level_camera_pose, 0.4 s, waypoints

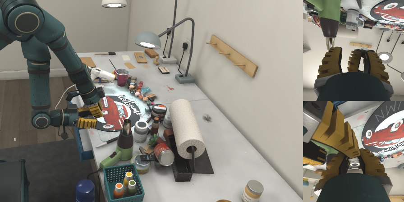R -137 694 913, 37 93 7, -19 0 98, 18. L -154 697 874, 92 16 35, -36 0 93, 52. Camera 844, 7 55 83, 99 -13 0
R466673478537593507481500598018 L462674468592516535464500593052

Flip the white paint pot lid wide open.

R466673478537593507481500598012 L462674468592516535464500593050
